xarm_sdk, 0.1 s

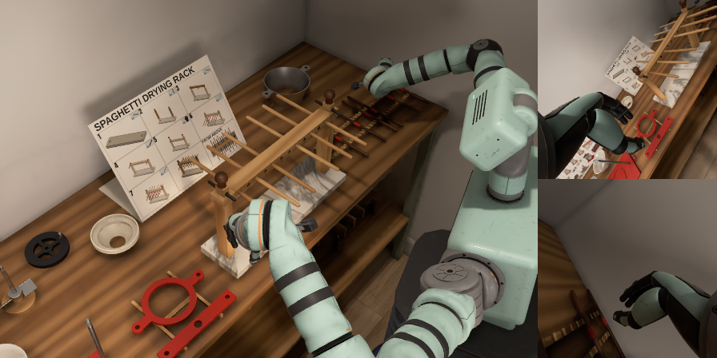R 461 -639 128, -1 -51 -86, 15 -85 51, 17, tips 13 25 104, 18 54 106, 4 54 105. L 440 330 386, 0 0 -100, -87 50 0, 35, tips 12 -16 105, 18 -63 105, 4 -63 105. Base. Camera 115 905 1250, 30 -63 -72, -90 -44 1
right.set_servo_cartesian([461.0, -638.9, 128.5, 149.4, 5.0, 7.1])
right.set_gripper_position(177)
right.move_thumb(12.6, 24.9, 104.5)
right.move_index(17.8, 54.4, 105.7)
right.move_middle(3.5, 54.2, 105.5)
left.set_servo_cartesian([440.0, 330.2, 386.1, -180.0, -0.2, -119.8])
left.set_gripper_position(365)
left.move_thumb(12.2, -15.6, 104.7)
left.move_index(17.8, -62.7, 105.3)
left.move_middle(3.5, -62.9, 105.2)
base.move(0.0, 0.0, 0.0)

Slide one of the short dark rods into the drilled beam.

right.set_servo_cartesian([446.4, -691.2, 93.9, 148.0, 2.2, -6.0])
right.set_gripper_position(183)
right.move_thumb(12.7, 24.7, 104.5)
right.move_index(17.8, 54.5, 105.9)
right.move_middle(3.5, 54.7, 105.3)
left.set_servo_cartesian([439.9, 330.0, 386.3, -180.0, -0.3, -119.9])
left.set_gripper_position(363)
left.move_thumb(12.4, -14.8, 104.4)
left.move_index(18.3, -63.4, 105.7)
left.move_middle(2.9, -63.0, 105.8)
base.move(0.0, -0.1, 0.0)
